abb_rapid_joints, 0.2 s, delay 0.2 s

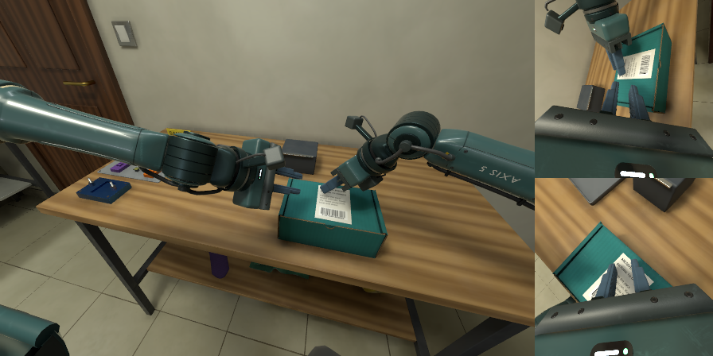R joints 89 35 -83 98 -96 62 11, 541 -36 103, 35 46 -82, 81 -59 0, 26. L joints 125 48 -122 132 -135 28 9, 451 45 160, 59 -63 -51, -65 2 -76, 19. Torso joints 266. Base. Camera 115 20 410, 79 19 -58, 23 -97 0
T_ROB_R: MoveAbsJ [89.0,34.8,-83.0,97.9,-96.3,61.6,10.6], vmax, fine, tool0;
T_ROB_R: g_MoveTo 25.8;
T_ROB_L: MoveAbsJ [124.5,47.9,-122.3,131.9,-135.5,28.3,8.7], vmax, fine, tool0;
T_ROB_L: g_MoveTo 19.1;
Set_torso [265.8];
Set_base [0.0,0.0,0.0];

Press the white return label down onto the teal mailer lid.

T_ROB_R: MoveAbsJ [91.6,35.2,-86.3,110.6,-111.0,67.2,43.5], vmax, fine, tool0;
T_ROB_R: g_MoveTo 33.7;
T_ROB_L: MoveAbsJ [131.9,64.9,-125.0,126.9,-93.5,25.6,-40.9], vmax, fine, tool0;
T_ROB_L: g_MoveTo 72.6;
Set_base [0.1,0.0,0.0];
